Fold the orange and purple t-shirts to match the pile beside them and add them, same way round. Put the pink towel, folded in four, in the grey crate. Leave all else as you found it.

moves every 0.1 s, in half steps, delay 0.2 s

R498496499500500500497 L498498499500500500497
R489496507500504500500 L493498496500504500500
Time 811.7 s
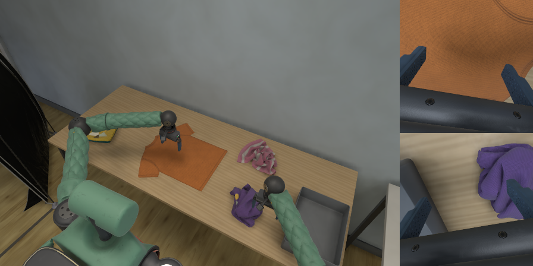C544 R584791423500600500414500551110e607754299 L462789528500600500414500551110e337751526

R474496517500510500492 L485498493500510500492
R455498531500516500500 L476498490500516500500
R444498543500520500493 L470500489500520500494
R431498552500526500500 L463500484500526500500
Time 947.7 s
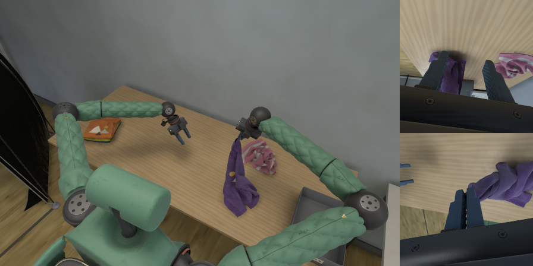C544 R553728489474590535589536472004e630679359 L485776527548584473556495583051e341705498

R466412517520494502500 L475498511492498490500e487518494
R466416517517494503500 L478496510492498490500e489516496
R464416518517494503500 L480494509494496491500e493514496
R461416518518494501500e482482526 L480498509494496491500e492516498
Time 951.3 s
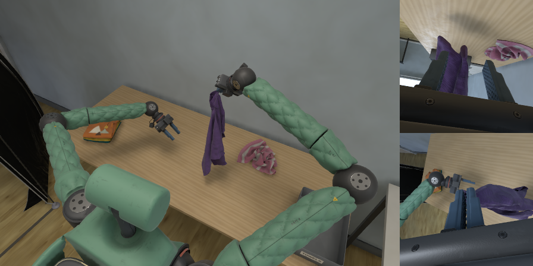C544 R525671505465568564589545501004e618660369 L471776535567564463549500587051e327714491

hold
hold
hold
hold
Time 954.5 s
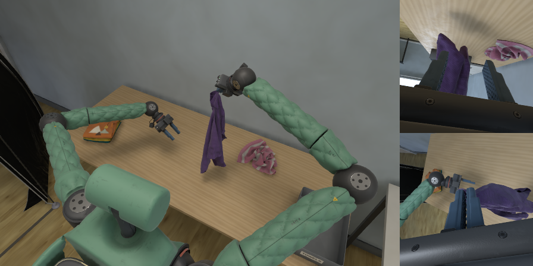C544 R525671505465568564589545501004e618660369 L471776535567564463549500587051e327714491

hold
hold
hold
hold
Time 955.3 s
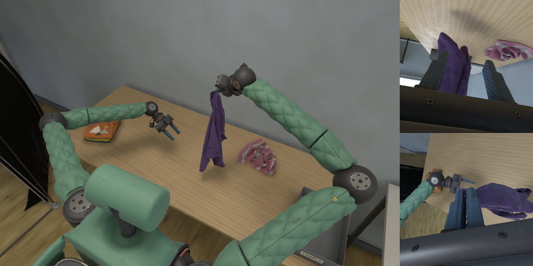C544 R525671505465568564589545501004e618660369 L471776535567564463549500587051e327714491

L551520508493516489500
L561522507489520487500
L565524504489520487500
L570526496489520487500e590574536
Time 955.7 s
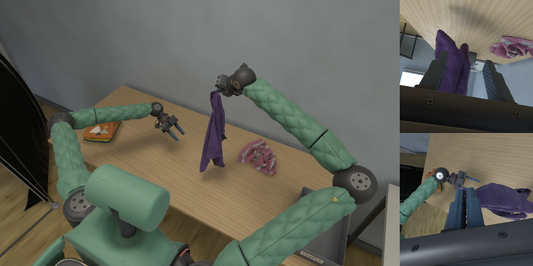C544 R525671505465568564589545501004e618660369 L478779537567559454556500583051e336718496

L569526490489520487500e588594528
L566528479488520486500e588604521
L565526474489520487500e588600513
L565526467488520488500e591598508
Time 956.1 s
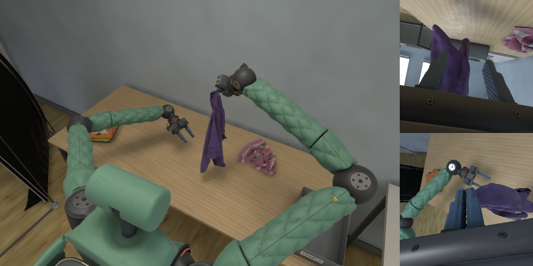C544 R525671505465568564589545501004e618660369 L492785537564548440568501573051e352732503

L562524463487518490500e590588505
L562524460487518490500e588576502
L560522459489516491500e588566502
L553518462491514492500e581560498
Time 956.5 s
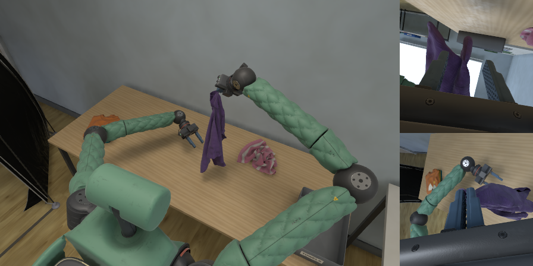C544 R525671505465568564589545501004e618660369 L505791531558537427578501562051e367750504

L546514467491512495500e572558492
L534510474493508496500e560542494
L524506480495506497500e549526497
L513502487e536516498
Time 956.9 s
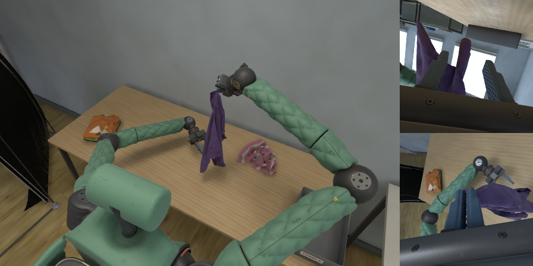C544 R525671505465568564589545501004e618660370 L517796524551528419584501554051e380762503

hold
hold
hold
hold
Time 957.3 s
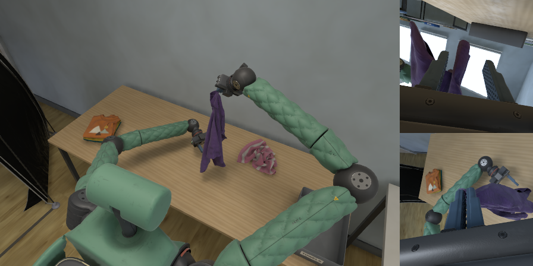C544 R525671505465568564589545501004e618660370 L520797522549526417586501551051e384765503

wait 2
L503496488
L507496476
L511498467
L513496459
L517496452
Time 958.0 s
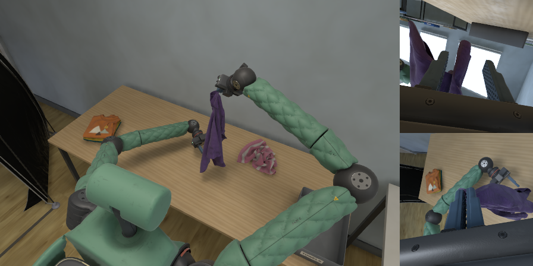C544 R525671505465568564589545501004e618660370 L521797519550526417586501551051e384765503

L520498447e516508500
L524502449
L526504450
L524508456
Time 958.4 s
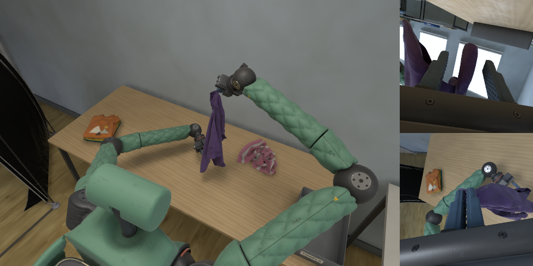C544 R525671505465568564589545501004e618660370 L524798510550526417586501551051e383766502

L521508466
L517506473
L512504479
hold
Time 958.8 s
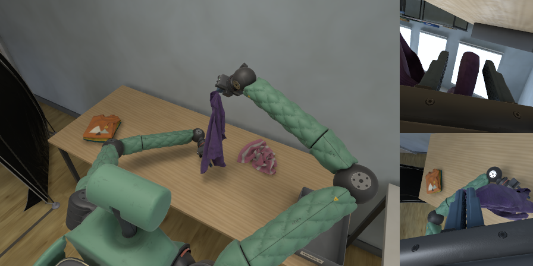C544 R525671505465568564589545501004e618660370 L529800501550526417586501551051e384769501

hold
L499496497500500500489
hold
hold
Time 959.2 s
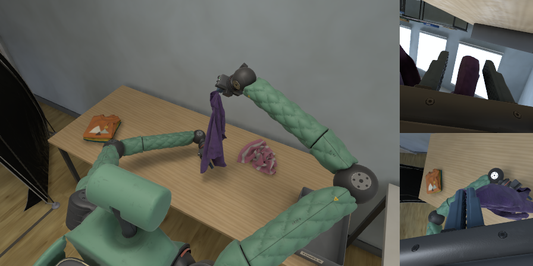C544 R525671505465568564589545501004e618660370 L530800500550526417586501551051e385770501

hold
L499498497500500500490
hold
L501498498502500501490
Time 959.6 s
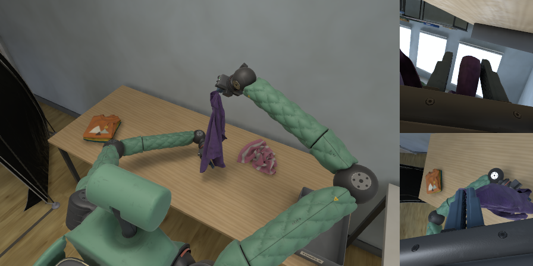C544 R525671505465568564589545501004e618660370 L530800500549526417586501551031e385770501

L501496498
hold
hold
L499496497500500500490
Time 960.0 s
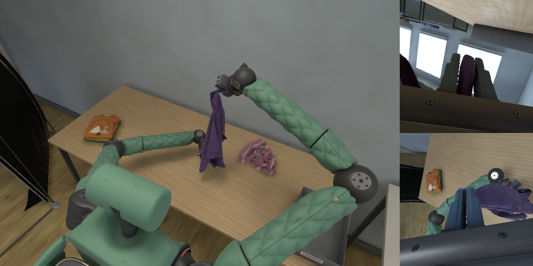C544 R525671505465568564589545501004e618660370 L531800500549526417586501551020e385770501

hold
hold
hold
L499498497500500500495
L499498497500500500495
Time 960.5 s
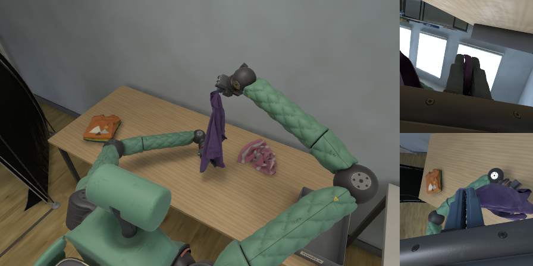C544 R525671505465568564589545501004e618660370 L530800500549526417586501551009e385770501

hold
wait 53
R502496497 L489494507503500499500e505492503
R503496495499502502500 L474492517504498500500
R506498494497506505500 L456488530507494504500
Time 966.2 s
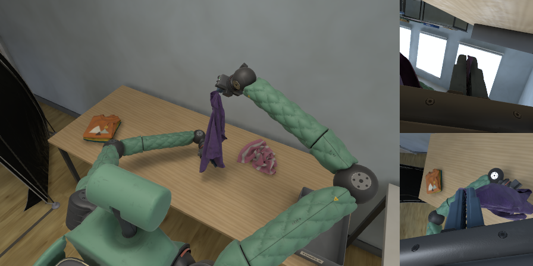C544 R525671505465568564589545501004e618660370 L530800500549526417586501551003e385770501

R507498492494508506500 L446486535509492505500
R508498491494508506500 L438480540510492506500e457470505
R510500492494508506500 L434478544512492507500e451462503
R512502491493508508500 L430472546513490506500e451466501
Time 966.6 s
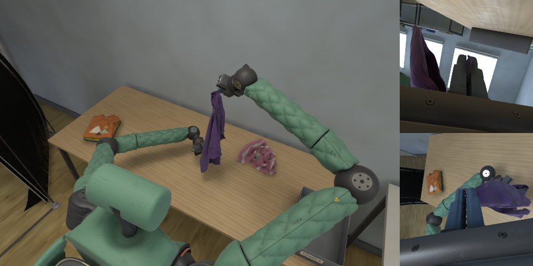C544 R527671504465569564588548496004e618660369 L521798507552531421584500555003e377766501

R513500489493508508500 L431470545513490506500e449472495
R515502490493510508500 L432470543513490506500e449468495
R515502490494510506500 L431466540511488504500e448464494
R515504490496510507500 L435464538511488504500
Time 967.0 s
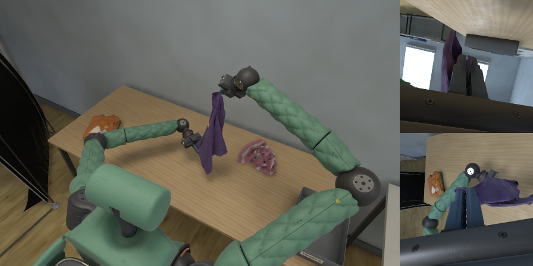C544 R529672503466570562585552488004e619660367 L506793516556541428580498561003e364758501

R516504489495510509500 L434458540511488504500
R517506487493510508500 L435456538511488504500
R517508487493510508500 L437454534510488503500e456470487
R519510488493510508500 L439450535511486502500e456464487
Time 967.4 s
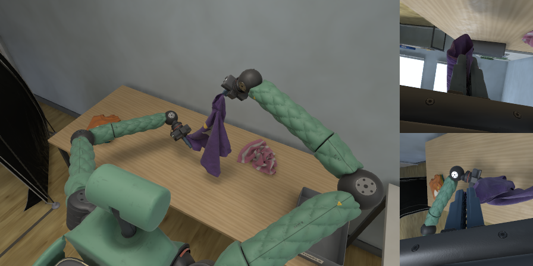C544 R532673502467571562581556479004e620660365 L492786525561548437574496567003e350749498

R520512486493510508500 L439446535511486502500
R520512486493512508500 L443444533511488502500
R523512486493512508500e505506496 L443440533512486503500
R525514485492512509500 L445436530512486503500
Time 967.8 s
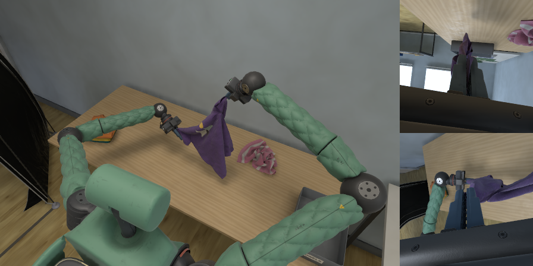C544 R536676500467573560576558471004e622661363 L479776533565554447567492574003e338741494

R526516483492512509500 L447434526513486506500
R526518483493512508500 L451430524513486506500
R528518484493512508500 L452428525513486506500e473468486
R529520483493512508500 L456428522513486506500e478464489
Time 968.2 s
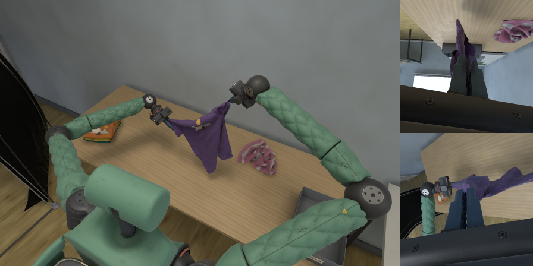C544 R541680497468574559569561461004e624662359 L468763540569560459560486579003e327734489

R529522483493514508500 L459424522515486507500
R530524481491514506500 L464420518515486507500
R532526482491514506500 L470416515515486507500
R531528484492514509500 L476414509515486507500
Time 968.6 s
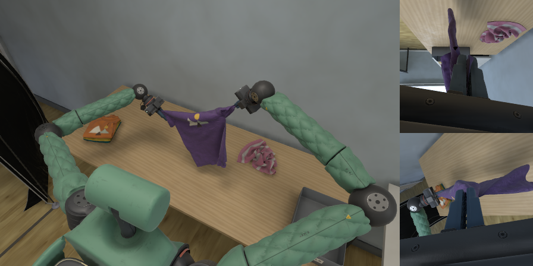C544 R547685495470575558562562452004e626664354 L458749545570566472552481583003e320726485

R528530484492516509500 L485414505515488507500
R528530484493516508500 L491412504515488507500e506474506
R526532483493516508500 L492410502516488508500e510468511
R525534482493516508500e506512494 L493408500515488509500
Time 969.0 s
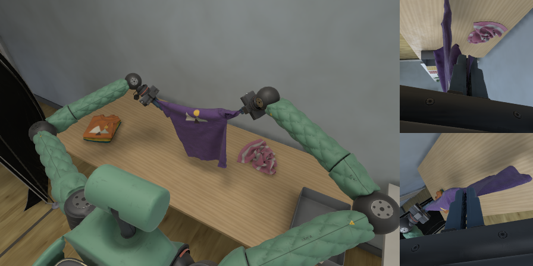C544 R553692492472577557552562442004e629667350 L454731548568572486545474585003e316721483

R525534482491516506500e505512496 L494412499514488508500
R522528487493514508500e504508500 L496420500512490507500
R516526489494512506500 L498434499510492506500
R512520491495510504500 L501448498507494504500
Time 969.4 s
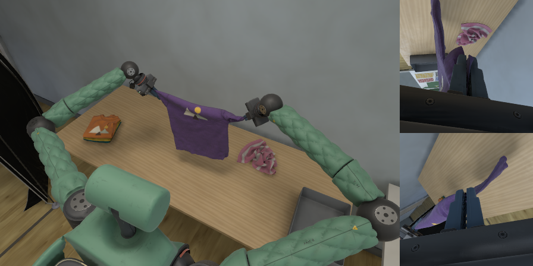C544 R558699489474579556542561433004e630669346 L452713548564576499539467586003e317714483

R510514492496506502500 L501460498505496503500
R506504494499504502500 L499476497
L500488496502498501500
hold
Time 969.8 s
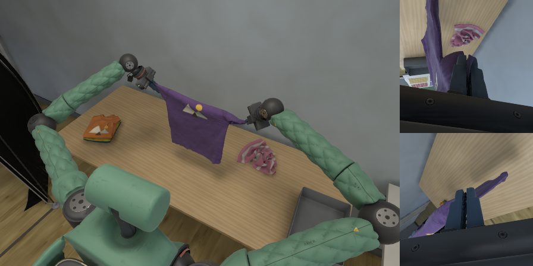C544 R560703488475580555536560429004e631670345 L452704549562578506537465586003e319711484

hold
hold
R502498497
hold
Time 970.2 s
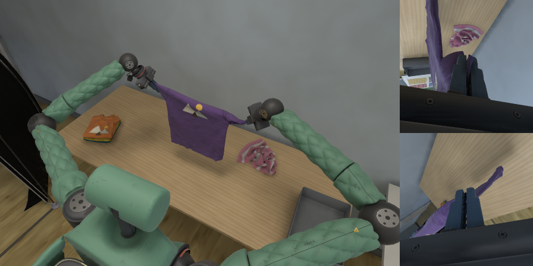C544 R560703488475579555535561429004e631670345 L452704549562579506537464586003e319710484

R502498497
hold
L500494496
hold
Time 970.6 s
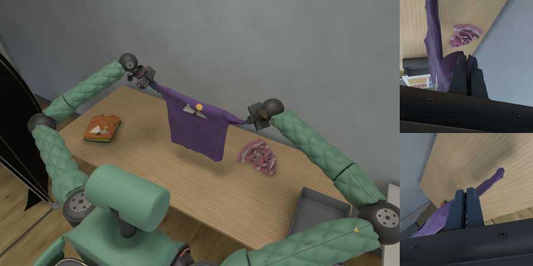C544 R560704488475579555535561429004e631670345 L452704549562579506537464586003e319710485

hold
hold
L502496497
hold
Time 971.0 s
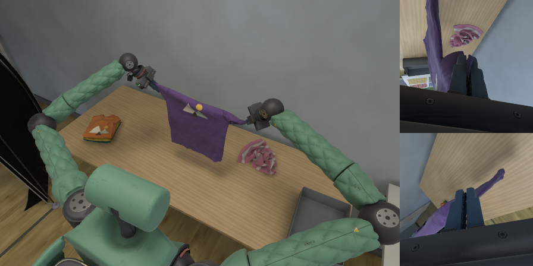C544 R560704488475579555535561429004e631670345 L452704548562579506537464586003e319710485

hold
hold
hold
hold
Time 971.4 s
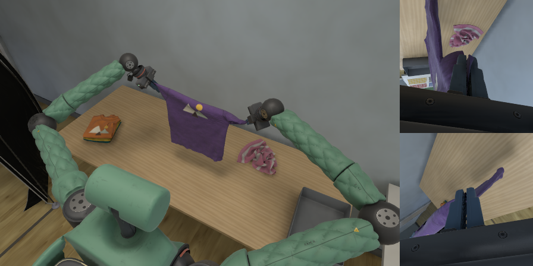C544 R560704488475579555535561429004e631670345 L452704549562579506537464586003e319710485

hold
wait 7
B500504500
B501512501
R499498497 B502522501
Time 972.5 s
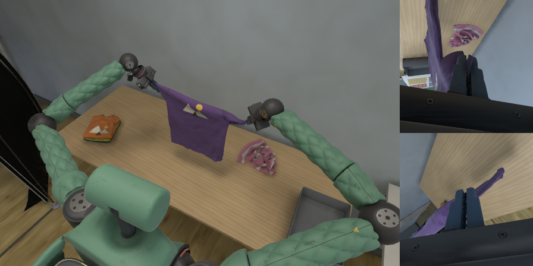C544 R560704488475579555535561429004e631670345 L452704549562579506537464586003e319710485

B503532501
B504540501
B505546502
B505550503
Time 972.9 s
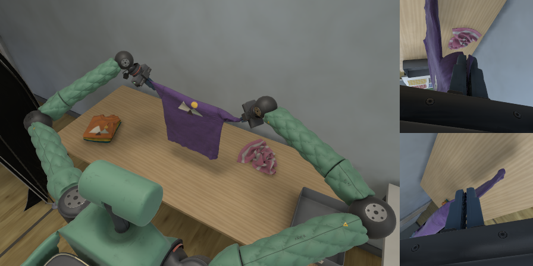C544 R552704494475579555535561429004e624670350 L444703554561579507537464586003e312710489

B505552503
B505554503
B505553503
B504550503
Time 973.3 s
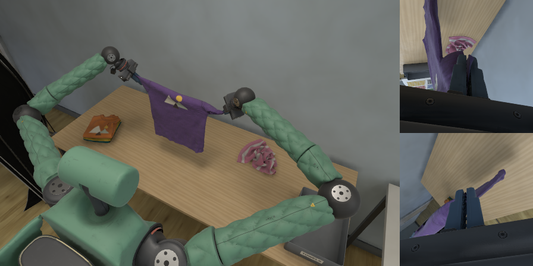C544 R533704508475580555536561429004e608670363 L424704567562579507536464586003e294710500

B504544502
L504494493 B504539502
B503530502
B502522501
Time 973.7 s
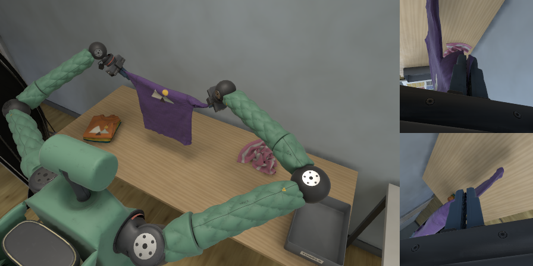C544 R515704520474580555536561429004e590670376 L406704578562578507535464587003e276710511

B501512500
hold
hold
hold
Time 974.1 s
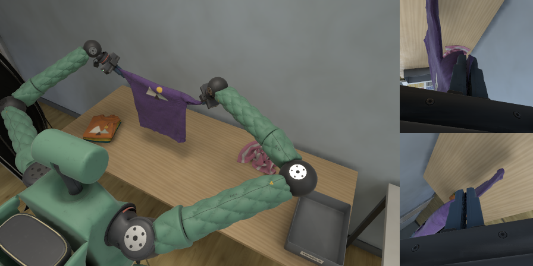C544 R508704525474580555536561429004e583671381 L399704583561579507535465587003e268710517

hold
hold
hold
hold
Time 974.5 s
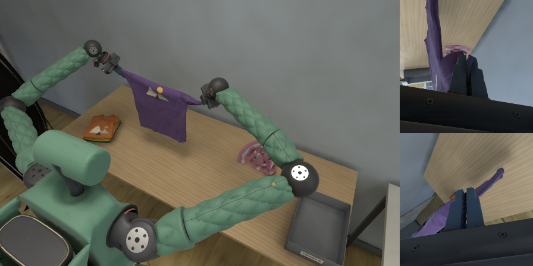C544 R509704524474579555536561429004e582670382 L400703582561579507535464587003e267710516

hold
R503496495 L503496495
hold
R499498497 L499496497
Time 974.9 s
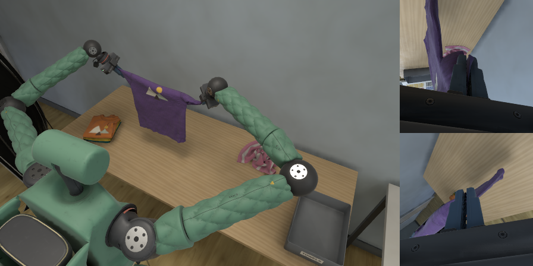C544 R509704524474579555536561429004e582670382 L399704583561579507535464587003e267710516

R507498497 L505496499
R518500497 L520498498
R536500498498502499500 L538500499502500501500
R552502499 L554500500503500502500
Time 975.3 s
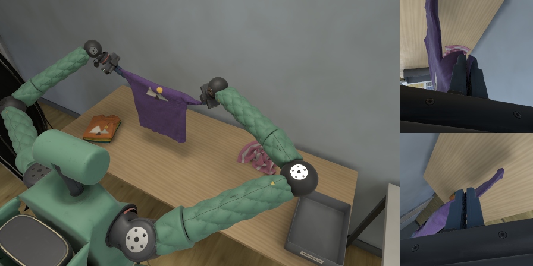C544 R509704524474579555536561429004e582670382 L400704583561579507535464587003e268710516

R563504501498502499500 L566502503504502500500
R572508504497504498500 L573506507506502501500
R573508507 L574508510
R572508508498504496500e504514505 L574508510506500501500e568496539
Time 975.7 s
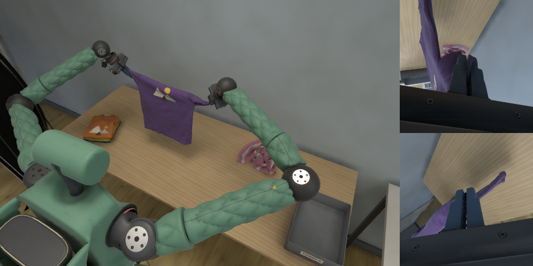C544 R520705525475580554536559428004e584673379 L412705584561579509536463586003e275710522

R571510510498504496500e502510508 L573508511506500501500e568494539
R572510513498504496500e501512514 L573510514508502502500e572496539
R572514516497504498500e500516519 L573512518508502502500
R571516522497506498500e498514527 L573514523509502501500
